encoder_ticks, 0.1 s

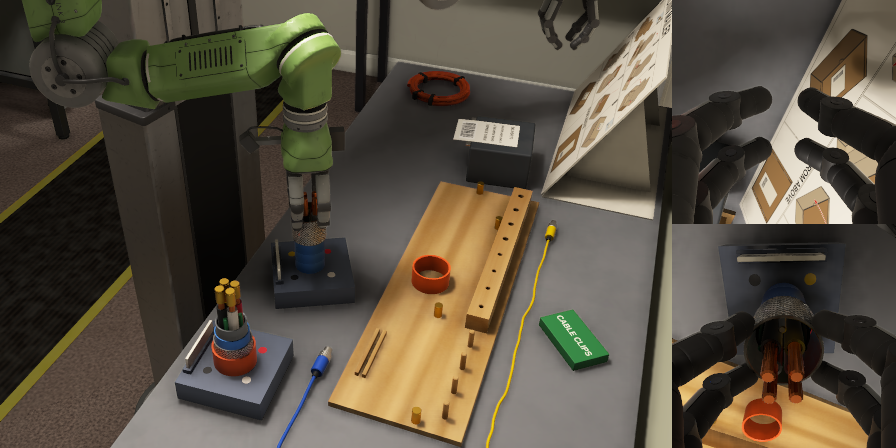R joints -27 -53 41 114 46 -129 -58, 236 -116 937, 0 0 -100, -66 76 0, 34, tips 18 -25 147, 18 25 147, -18 25 147, -18 -25 146. L joints 54 38 -27 103 117 151 -81, 354 574 978, 0 0 -100, 82 58 0, 15, tips 18 16 147, 18 -15 147, -18 -15 147, -18 15 147. Torso joints 845. Base. Camera 794 -866 1626, -45 66 -61, 83 56 0
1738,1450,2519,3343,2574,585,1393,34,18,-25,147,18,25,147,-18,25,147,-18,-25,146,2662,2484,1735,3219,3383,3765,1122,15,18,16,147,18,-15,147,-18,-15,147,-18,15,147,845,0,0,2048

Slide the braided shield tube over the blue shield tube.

1740,1460,2500,3337,2558,610,1375,19,18,-18,146,19,17,145,-17,17,144,-17,-19,144,2662,2484,1735,3219,3383,3765,1122,15,18,16,146,18,-16,147,-18,-16,147,-18,16,147,845,0,0,2048
